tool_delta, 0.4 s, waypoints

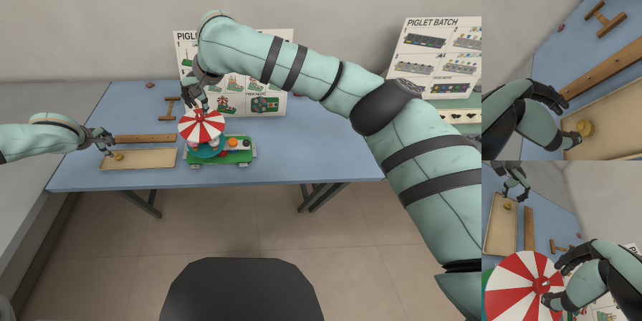R -116 311 374, 0 100 0, -78 0 63, 36, tips 13 15 104, 20 64 105, 5 64 105. L -433 456 343, -3 100 -1, 38 0 -93, 35, tips 12 -15 105, 20 -63 105, 5 -64 105. Base. Head 1 46. Camera 518, 0 84 54, 100 0 0

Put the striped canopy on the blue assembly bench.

R502503534500501499501t500500500i501500500m500501500 L500500500500500500501t500501500i500500500m500500500 B500500500
